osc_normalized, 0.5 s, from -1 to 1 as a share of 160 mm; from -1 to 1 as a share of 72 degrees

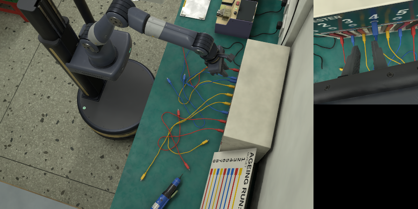R 714 -47 1011, 45 6 -89, 14 -99 1, 24. Base. Camera 754 -694 2248, -21 32 -92, 95 30 -11

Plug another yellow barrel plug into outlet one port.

[-0.242, 0.381, -0.354, -0.015, 0.037, 0.310, 0.57, 0.000, 0.000, 0.000]
